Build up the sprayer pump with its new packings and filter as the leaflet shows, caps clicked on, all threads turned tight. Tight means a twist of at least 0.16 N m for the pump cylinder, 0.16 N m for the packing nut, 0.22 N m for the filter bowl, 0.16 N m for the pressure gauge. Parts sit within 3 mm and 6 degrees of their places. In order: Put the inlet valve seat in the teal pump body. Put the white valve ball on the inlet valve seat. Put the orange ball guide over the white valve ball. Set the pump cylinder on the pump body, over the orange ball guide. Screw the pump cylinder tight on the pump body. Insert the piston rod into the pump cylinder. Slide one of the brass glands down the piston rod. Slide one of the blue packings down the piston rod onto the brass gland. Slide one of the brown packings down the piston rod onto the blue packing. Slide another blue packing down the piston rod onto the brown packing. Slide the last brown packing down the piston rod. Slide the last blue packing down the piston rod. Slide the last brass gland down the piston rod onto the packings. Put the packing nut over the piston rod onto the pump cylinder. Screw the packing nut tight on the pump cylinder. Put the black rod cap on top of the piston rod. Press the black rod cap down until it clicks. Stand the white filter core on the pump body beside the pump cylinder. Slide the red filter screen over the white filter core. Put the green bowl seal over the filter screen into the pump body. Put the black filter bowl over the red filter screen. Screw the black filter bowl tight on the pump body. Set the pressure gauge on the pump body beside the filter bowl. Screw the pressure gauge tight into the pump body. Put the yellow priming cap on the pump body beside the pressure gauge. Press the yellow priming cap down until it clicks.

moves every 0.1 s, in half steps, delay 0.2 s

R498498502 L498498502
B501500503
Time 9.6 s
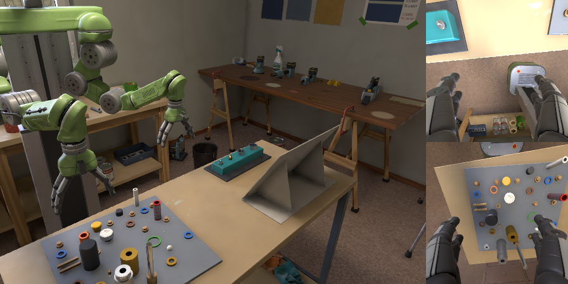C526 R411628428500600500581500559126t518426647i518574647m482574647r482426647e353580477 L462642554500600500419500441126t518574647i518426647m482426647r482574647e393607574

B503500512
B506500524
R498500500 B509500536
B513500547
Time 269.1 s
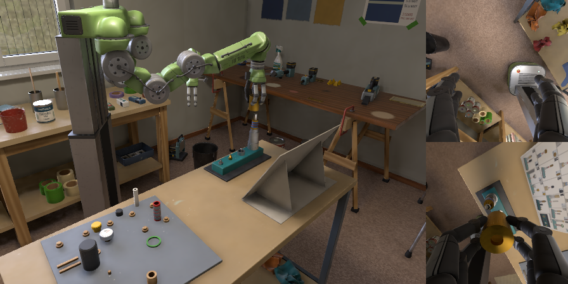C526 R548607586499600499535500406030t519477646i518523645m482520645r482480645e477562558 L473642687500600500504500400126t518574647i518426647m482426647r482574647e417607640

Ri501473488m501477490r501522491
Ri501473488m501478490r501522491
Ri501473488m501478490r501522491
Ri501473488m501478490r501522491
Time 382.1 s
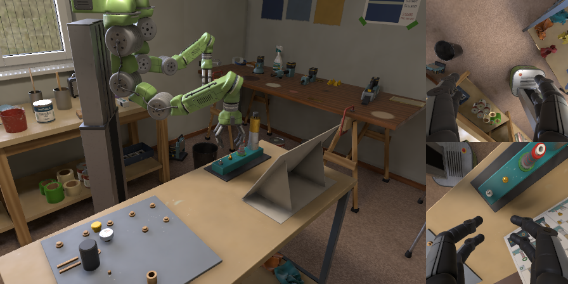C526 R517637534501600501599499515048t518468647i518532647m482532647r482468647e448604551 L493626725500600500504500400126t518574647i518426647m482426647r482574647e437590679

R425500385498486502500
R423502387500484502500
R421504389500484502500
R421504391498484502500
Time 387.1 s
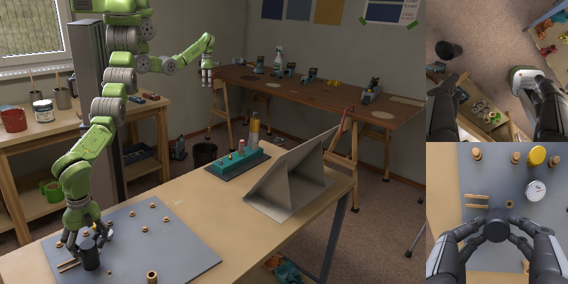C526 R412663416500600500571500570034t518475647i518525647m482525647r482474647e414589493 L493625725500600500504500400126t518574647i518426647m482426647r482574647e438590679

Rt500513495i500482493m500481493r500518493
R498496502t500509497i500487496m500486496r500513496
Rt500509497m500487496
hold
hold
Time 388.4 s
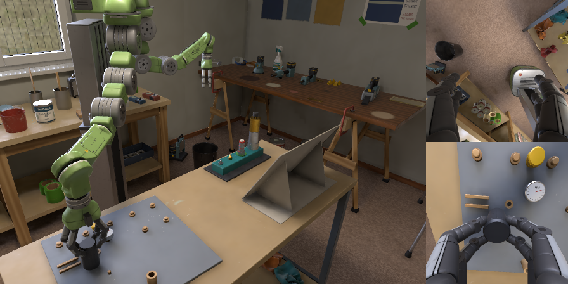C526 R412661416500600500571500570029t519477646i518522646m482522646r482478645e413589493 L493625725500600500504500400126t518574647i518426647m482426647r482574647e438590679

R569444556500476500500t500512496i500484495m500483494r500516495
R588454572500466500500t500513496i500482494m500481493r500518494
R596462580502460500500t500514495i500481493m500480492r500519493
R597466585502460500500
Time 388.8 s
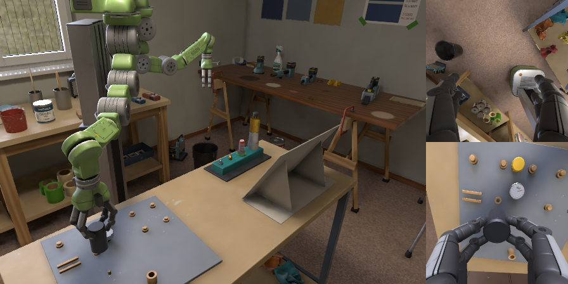C526 R420649423500600499565501576029t518477646i518522646m482522646r482478645e417591501 L493625725500600500504500400126t518574647i518426647m482426647r482574647e438590679

R595470584502460500500m500480493
R593474588502460498500
R591476590502460498500
R591478592502460500500
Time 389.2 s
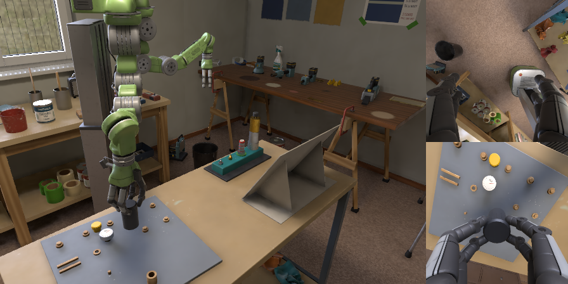C526 R438643438500600499544501590029t519477646i518522646m482522646r482478645e424595515 L493626725500600500504500400126t518574647i518426647m482426647r482574647e438590679

R589478592502460500500
R588478594502460500500
R586480596502460500500
R584482597502460500500
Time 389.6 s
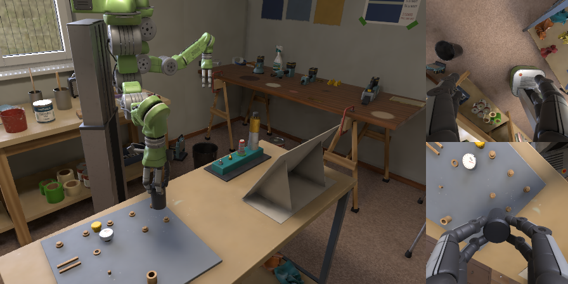C526 R460637459500600499513501599029t519477646i518522646m482522646r482478645e429595527 L493626725500600500504500400126t518574647i518426647m482426647r482574647e437590679

R582482599502462498500
R582482601502462498500
R580484603502460500500
R577484605502460500500
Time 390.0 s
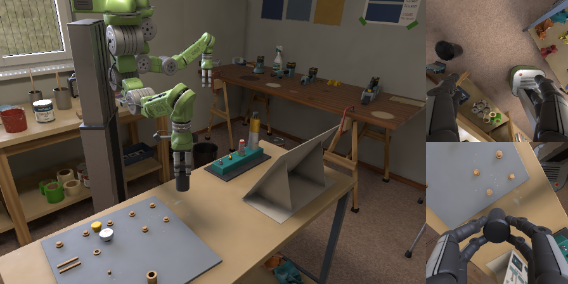C526 R478633479500600499486501599029t519477646i518522646m482522646r482478645e432594537 L493626725500600500504500400126t518574647i518426647m482426647r482574647e437590679

R573486605502460500500
R573486607502460498500
R571486608502460498500
R569486608502462500500
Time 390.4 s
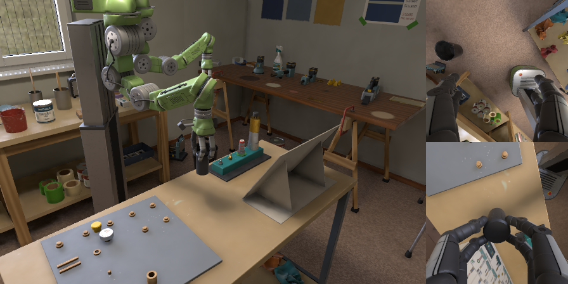C526 R494630500500600499458501591029t519477646i518522646m482522646r482478645e435592544 L493626725500600500504500400126t518574647i518426647m482426647r482574647e437590679

R567486610502462500500
R565486612502460498500
R563488612502460498500e538486525
R561488612502460498500e544484528
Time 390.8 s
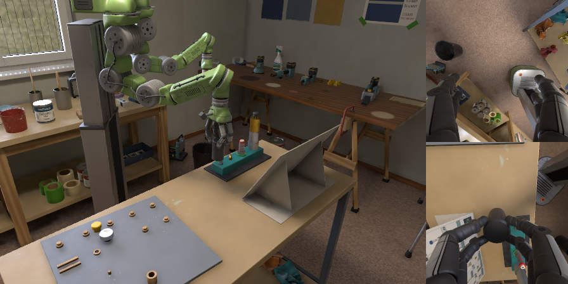C526 R507628520499600499438500578029t519477646i518522646m482522646r482478645e440589549 L493626725500600500504500400126t518574647i518426647m482426647r482574647e437590679

R558490615502460498500e548486530
R556492615502460498500e549482534
R556492617500460498500e549476538 Le502502500
R552492615500458498500
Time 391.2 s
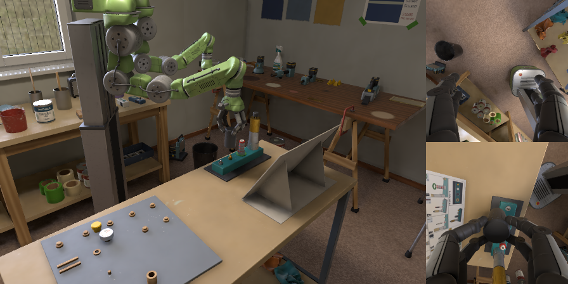C526 R522626547500600500416500554029t519477646i518522646m482522646r482478645e449586555 L493626725500600500504500400126t518574647i518426647m482426647r482574647e437590679

R547498610502460498500
R540500600502464498500
R530504575502476498500
R518506548
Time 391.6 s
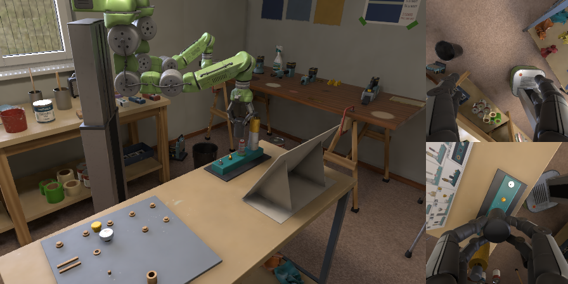C526 R532625568500600499405500531029t519477646i518522646m482522646r482478645e459582563 L493626725500600500504500400126t518574647i518426647m482426647r482574647e437590679

R508506521
hold
R496498498
hold
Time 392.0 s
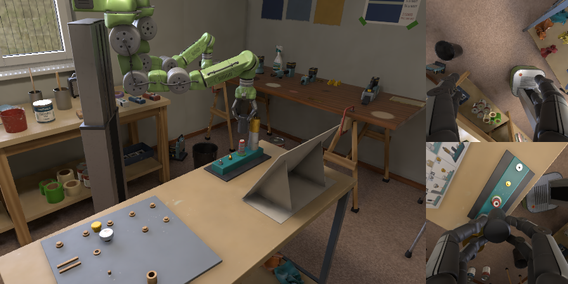C526 R538626583500600500402500517029t519477646i518522646m482522646r482478645e464581568 L493626725500600500504500400126t518574647i518426647m482426647r482574647e437590679

R496500496
R496508482t499514495i501481493m501481493r501518494
R493516465
R491522461
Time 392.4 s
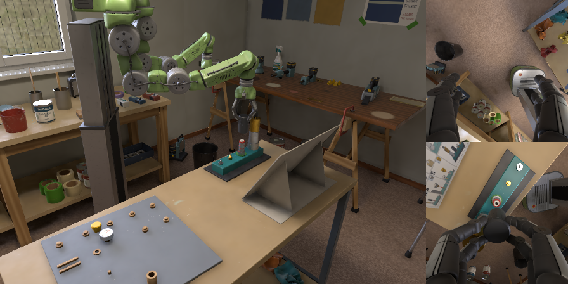C526 R538626583500600500402500517029t519477646i518522646m482522646r482478645e464582568 L493626725500600500504500400126t518574647i518426647m482426647r482574647e437590679

R493524467500500502500
R494524481
R499518494498500500500
R498516500
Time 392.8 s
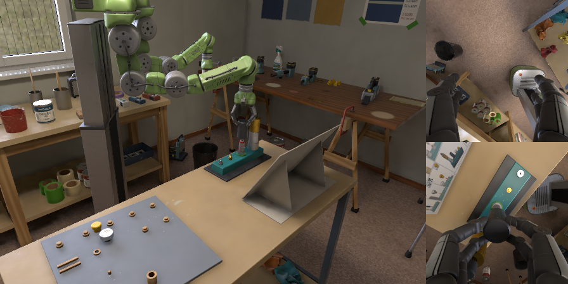C526 R537631576500600500402500517029t518477646i518522646m482522646r482478645e462585565 L493626725500600500504500400126t518574647i518426647m482426647r482574647e437590679

R498518500
R496526500
R496534498
R498538498
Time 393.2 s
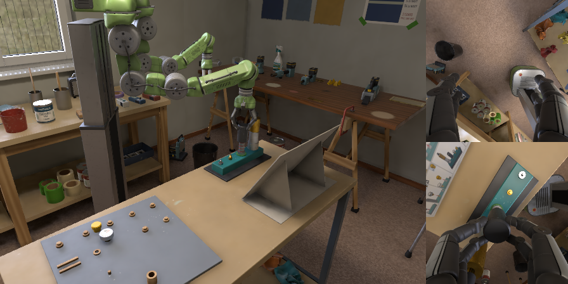C526 R537635576500600500401500517029t518477646i518522646m482522646r482478645e462587565 L493626725500600500504500400126t518574647i518426647m482426647r482574647e437590679

R498542498
R498538498
R498530498
R496516498
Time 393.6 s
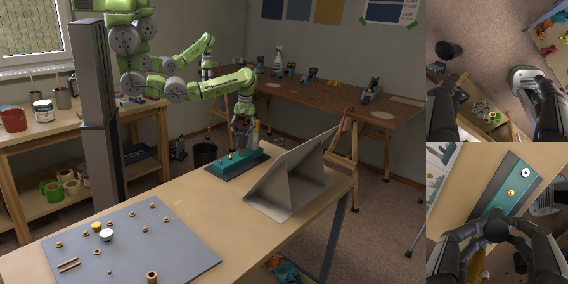C526 R537644576499600499402500517029t518477646i518522646m482522646r482478645e461591565 L493626725500600500504500400126t518574647i518426647m482426647r482574647e437590679

R496506498
R498500498500510498500
R500498496500522500500
R500498498502526500500
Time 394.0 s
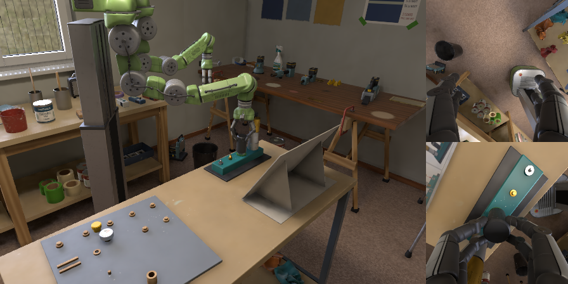C526 R537648575500600500402500517029t518477646i518522646m482522646r482478645e460593565 L493626725500600500504500400126t518574647i518426647m482426647r482574647e437590679

R500498502502526500500
R498500504500528500500
R494498503500528500500
R492498499500526500500
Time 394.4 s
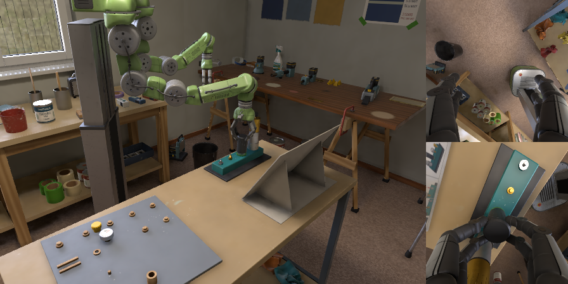C526 R537648576500600500406500534029t518477646i518522645m482522646r482478645e461594565 L493626725500600500504500400126t518574647i518426647m482426647r482574647e437590679

R492498497500526500500
R494498496500526500500
R496500496500526500500
R499500494500526500500
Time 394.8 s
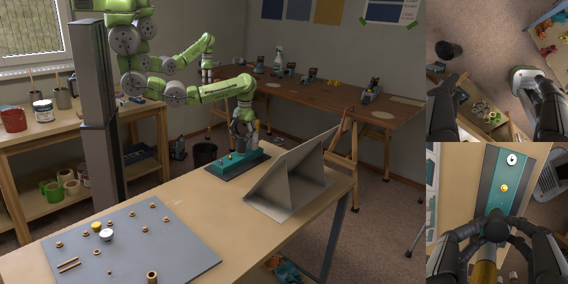C526 R536648576500600500414500552029t518477646i518522645m482522646r482478645e460595565 L493626725500600500504500400126t518574647i518426647m482426647r482574647e437590679

R499498494500528500500
R498498498500528500500
R498498500500526500500
R498500500500526500500
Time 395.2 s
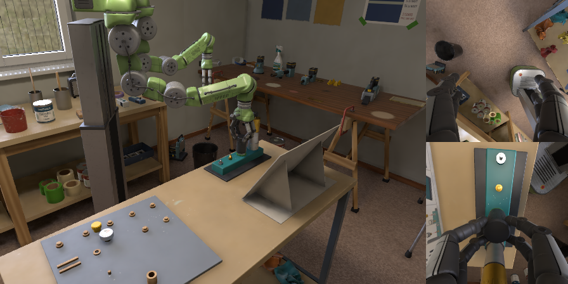C526 R536649575500600500426500567029t518477646i518522645m482522646r482478645e460596565 L493626725500600500504500400126t518574647i518426647m482426647r482574647e437590679

R498502500500524500500
R498502500500516500500
Ri500481493m500480492r500520493
hold
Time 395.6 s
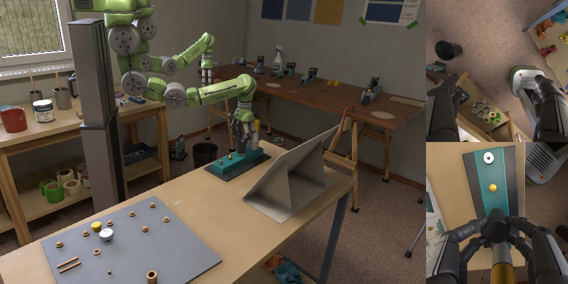C526 R536649576500600500439500579029t518477646i518522645m482522646r482478645e460597565 L493626725500600500504500400126t518574647i518426647m482426647r482574647e437590679

hold
R496498496500526500500
R496498496500556500500
R496498498500580500500
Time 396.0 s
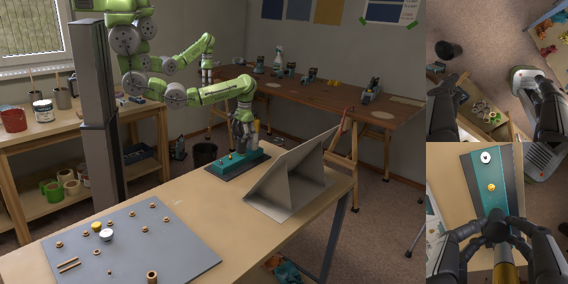C526 R537649576500600500443500582028t518477646i518521645m482522646r482478646e460597565 L493626725500600500504500400126t518574647i518426647m482426647r482574647e437590679

R496498498500592500500
R496498498502598500500
R496498498502600500500
R496498498500600500500
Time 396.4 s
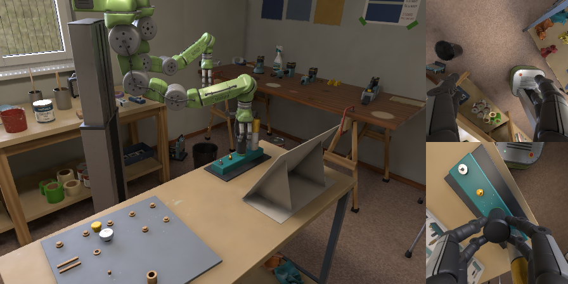C526 R537649576500600500490500600029t518477646i518522645m482522646r482478646e461599565 L493626725500600500504500400126t518574647i518426647m482426647r482574647e437590679

R496498498500598500500
R496498498500598500500
R496498498500596500500
R496498498500588500500
